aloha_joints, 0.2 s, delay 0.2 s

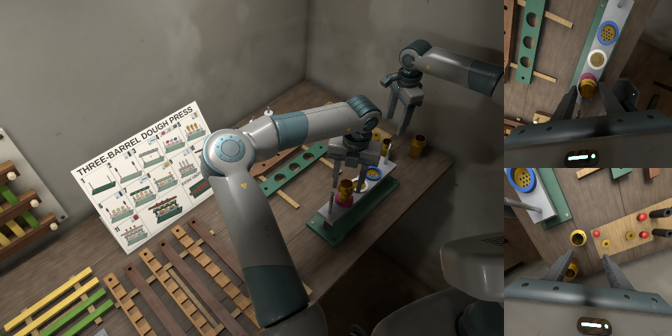R joints 108 34 -112 65 -71 86 -59, 746 -331 131, 0 0 -100, 100 -7 0, 73. L joints 112 10 -99 98 -69 83 50, 537 -50 163, 0 0 -100, -56 -83 0, 53. Torso joints 583. Base. Camera -39 345 997, 65 -14 -75, -28 -96 -6
[1.956, 0.176, -1.723, 1.702, -1.209, 1.444, 0.877, 0.42, 1.892, 0.597, -1.955, 1.129, -1.248, 1.503, -1.030, 0.57, 0.583, 0.000, 0.000, 0.000]

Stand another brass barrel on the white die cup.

[1.990, 0.189, -1.692, 1.665, -1.168, 1.497, 0.820, 0.42, 1.891, 0.635, -1.959, 1.319, -1.270, 1.447, -0.884, 0.57, 0.583, 0.000, 0.000, 0.000]
